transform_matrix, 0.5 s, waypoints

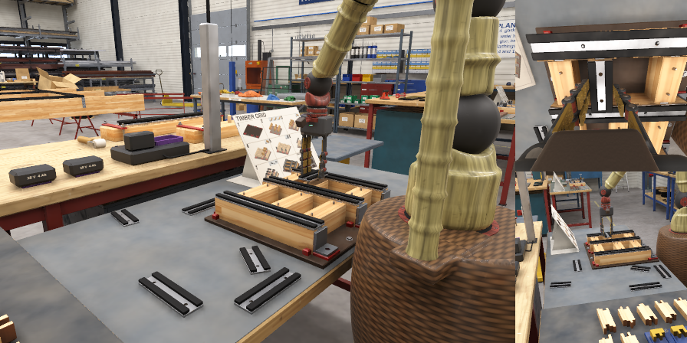R 526 -109 114, 1 1 -100, -98 -22 -1, 45. Base. Camera -300 708 436, 78 -56 -27, -58 -81 0
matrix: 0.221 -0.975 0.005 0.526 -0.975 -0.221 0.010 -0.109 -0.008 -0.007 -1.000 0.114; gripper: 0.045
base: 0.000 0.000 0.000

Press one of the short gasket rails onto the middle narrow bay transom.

matrix: 0.217 -0.976 -0.002 0.527 -0.976 -0.217 0.004 -0.109 -0.004 0.001 -1.000 0.103; gripper: 0.033
